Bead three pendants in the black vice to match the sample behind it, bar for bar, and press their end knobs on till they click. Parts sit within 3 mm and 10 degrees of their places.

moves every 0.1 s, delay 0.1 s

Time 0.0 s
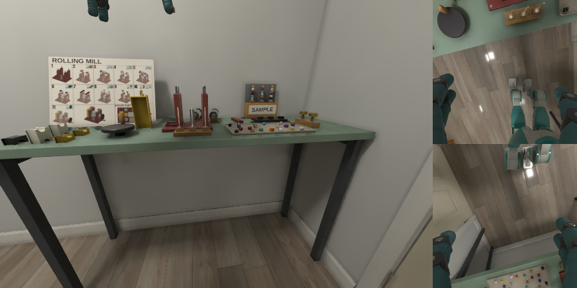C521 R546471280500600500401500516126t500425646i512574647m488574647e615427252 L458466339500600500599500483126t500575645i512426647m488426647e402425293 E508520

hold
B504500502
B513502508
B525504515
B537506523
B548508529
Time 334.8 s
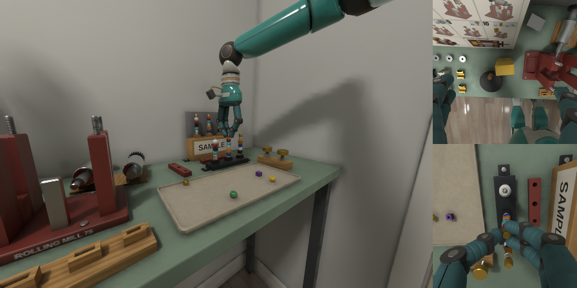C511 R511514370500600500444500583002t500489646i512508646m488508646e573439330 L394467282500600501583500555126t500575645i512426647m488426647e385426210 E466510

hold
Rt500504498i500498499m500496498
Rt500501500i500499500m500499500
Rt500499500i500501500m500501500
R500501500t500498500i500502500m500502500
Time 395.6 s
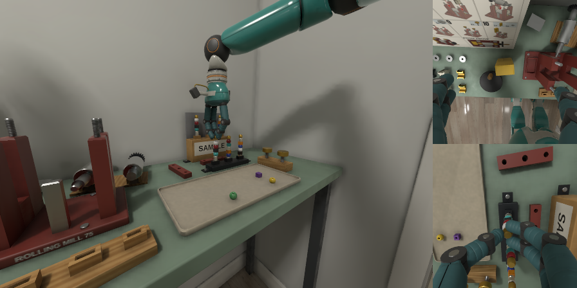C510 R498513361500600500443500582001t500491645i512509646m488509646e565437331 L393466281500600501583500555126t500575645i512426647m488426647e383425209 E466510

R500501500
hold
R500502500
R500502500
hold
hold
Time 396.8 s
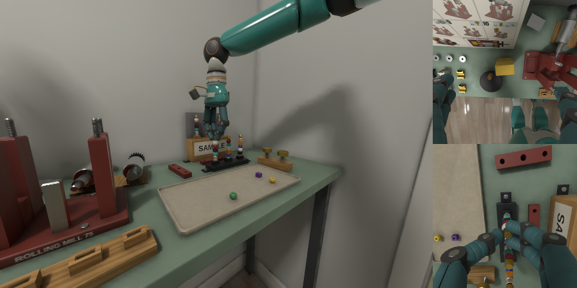C510 R498514362500600500443500582001t500491645i512509646m488509646e565437331 L392466281500600501583500555126t500575645i512426647m488426647e383425209 E466510

hold
Rt500504499i500497499m500497499
Rt500501500i500499500m500499500
Rt500499500i500502500m500502500
Rt500497500i500503500m500503500
Rt500496500i500504500m500504500
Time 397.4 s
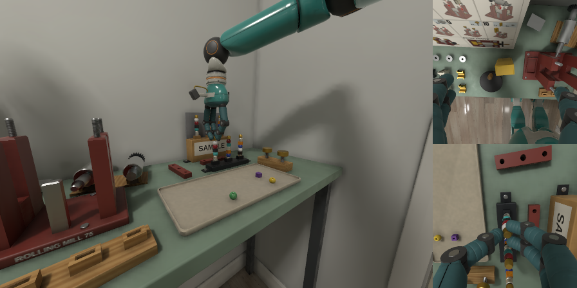C510 R498514362500600500443500582004t500489646i512510647m488510647e565437331 L392466281500600501583500555126t500575645i512426647m488426647e383425209 E466510

Rt500497500m500503500
hold
Rt500499500i500502500m500502500
Rt500499500m500501500
Rt500499500
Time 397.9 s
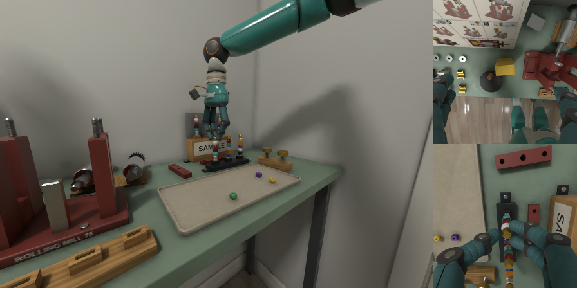C510 R498514362500600500443500582012t500485646i512514647m488514647e565437331 L392466281500600501583500555126t500575645i512426647m488426647e383425209 E466510

Rt500499500
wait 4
R500500499
R501498499
R500495499
R500492502
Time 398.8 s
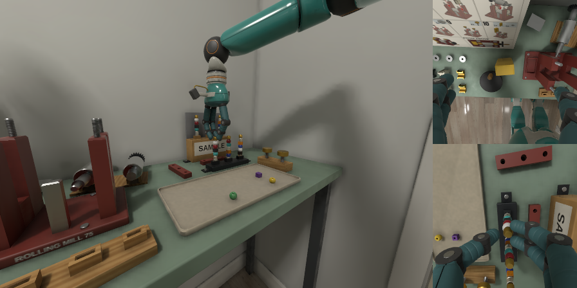C510 R498513361500600500443500582013t500485646i512515647m488514647e565437331 L393466281500600501583500555126t500575645i512426647m488426647e383425209 E466510

R501491506
R501492506
hold
R500499501
hold
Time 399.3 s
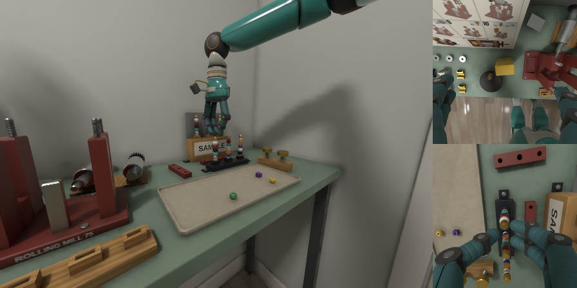C510 R498510363500600500443500582013t500485646i512515647m488514647e565437331 L392466281500600501583500555126t500575645i512426647m488426647e383425209 E466510

hold
Rt500505500i500494500m500495500
hold
Rt500505500m500495500
Rt500505500i500494500m500494500
Rt500505500i500494500m500495500
Rt500502499i500498499m500498499
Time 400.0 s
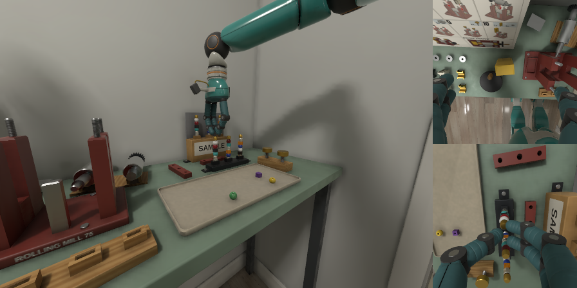C510 R498510363500600500443500582000t500491646i512508647m488508647e565437331 L392466281500600501583500555126t500575645i512426647m488426647e383425209 E466510

R500501500t500505498i500495498m500496498
R500502501t500508496i500494497m500493497
R501503501t500509497i500493498
R501504501t500505498i500496499m500496499
R500505500t500501500i500499500m500499500
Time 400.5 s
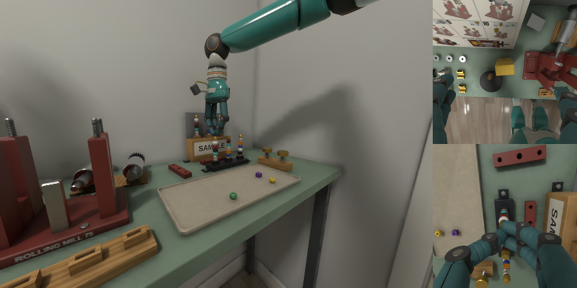C510 R499511364500600500443500582000t500496644i512504646m488504646e565437331 L392466281500600501583500555126t500575645i512426647m488426647e383425209 E466510

R500504500
R501505500499500499500t500504498i500497499m500497499
R501507500t500507497i500495498m500494498
R501508500
R501509500
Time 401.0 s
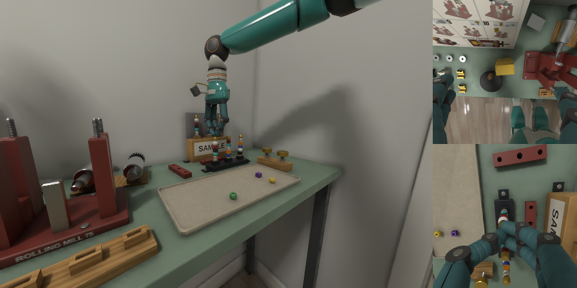C510 R498511364500600500443500582000t500495644i512503645m488503646e564437332 L392466281500600501583500555126t500575645i512426647m488426647e383425210 E466510

R501510500
R502511500
R502513500
R502513501
R502513500
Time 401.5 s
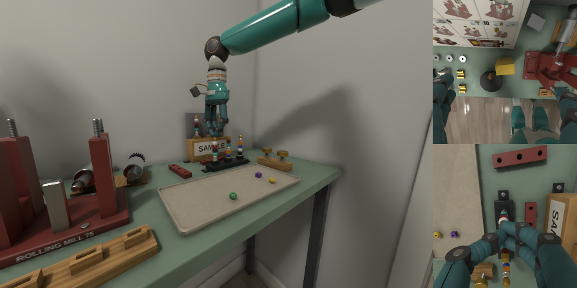C510 R498512364499600500443499582000t500496644i512503645m488503646e564438332 L393466281500600501583500555126t500575645i512426647m488426647e383425210 E466510

hold
R503513500
hold
hold
R503511500
R503509500e498499500
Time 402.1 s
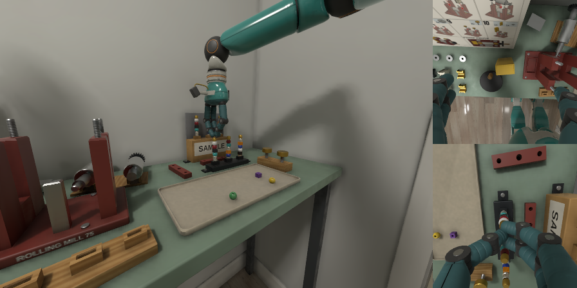C510 R498512364499600500443500582000t500496644i512503645m488503646e564438332 L392467281500600501583500555126t500575645i512426647m488426647e383425210 E466510

R502507501
R502505501
R502503500
R502501500
R501499500
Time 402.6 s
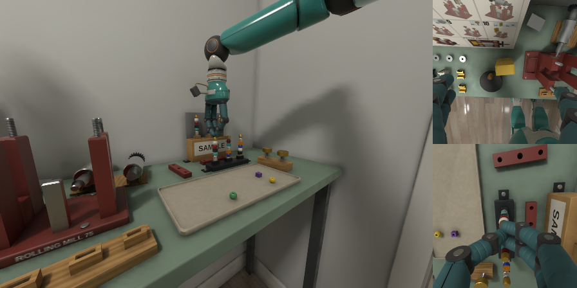C510 R498511364500600500443500582000t500496645i512503645m488503646e564437331 L392466281500600501583500555126t500575645i512426647m488426647e383425210 E466510

R501496500
R506492497
R511489495
R508492496m500496498
R503498499
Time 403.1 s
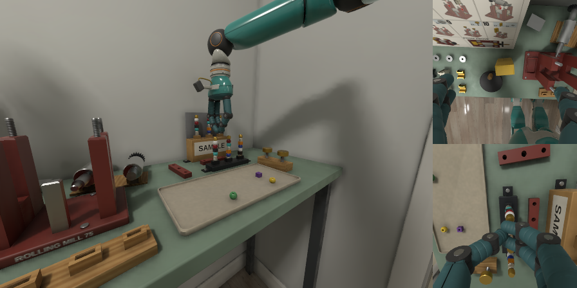C510 R502508362500600500443500582000t500496644i512503646m488503646e568436330 L393466281500600501583500555126t500575645i512426647m488426647e383425209 E466510

hold
hold
Rt500501500i500499500m500499500
hold
hold
hold
Rm500499499
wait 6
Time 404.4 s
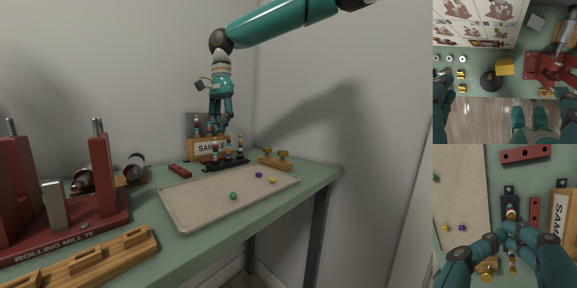C510 R502508362501600500443501582000t500495645i512504646m488504646e568436330 L392466281500600501583500555126t500575645i512426647m488426647e383425209 E466510

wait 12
R500492500
R501484498t500498500i500502500m500502500
R506476491t500486501i500514501m500514501
R512472482t500476500i500522500m500522500e519491489
R518476474t500476500i500524500m500524500e527497488
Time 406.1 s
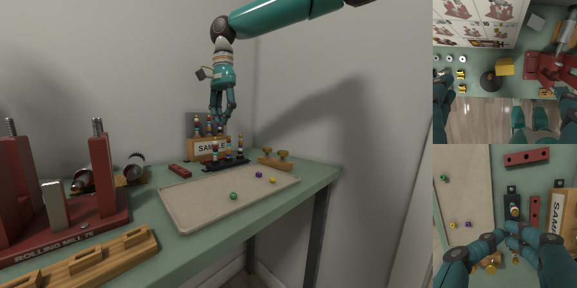C510 R505497357500600500443500582022t500479646i512518647m488518647e573433327 L393466281500600501583500555126t500575645i512426647m488426647e383425209 E466510

R522483469500500500500e532505489
R523489467e533509489
R523493466i500504500e531512489
R521498470
R516501477
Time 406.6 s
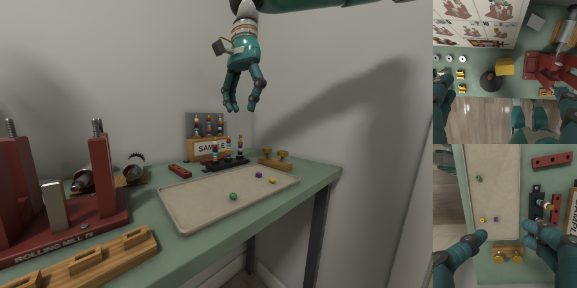C510 R516493341500600501443500582045t500468645i512530647m488531647e589438321 L392467281500600501583500555126t500575645i512426647m488426647e383425209 E466510

R508501487500500500500
hold
hold
hold
hold
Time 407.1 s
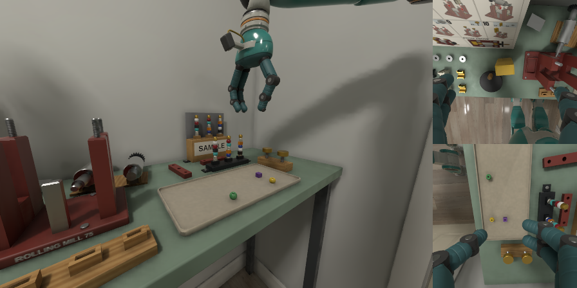C510 R518493338500600501443499582046t500468645i512531647m488531647e592439320 L392466281500600501583500555126t500575645i512426647m488426647e383425209 E466510

hold
hold
hold
hold
hold
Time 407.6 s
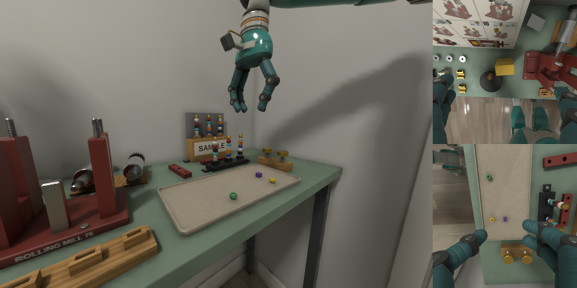C510 R518493338500600500443500582046t500468645i512531647m488531647e592439320 L392466281500600501583500555126t500575645i512426647m488426647e383425209 E466510

hold
hold
hold
hold
hold
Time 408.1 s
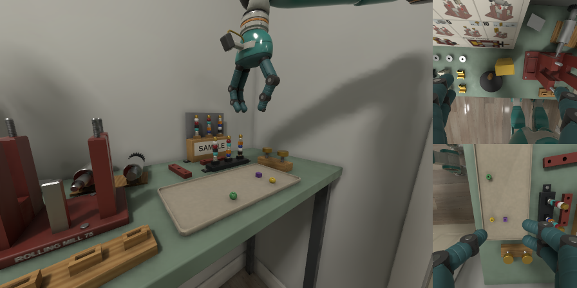C510 R518493338500600500443500582046t500468645i512531647m488531647e592439320 L392466281500600501583500555126t500575645i512426647m488426647e383425209 E466510

done
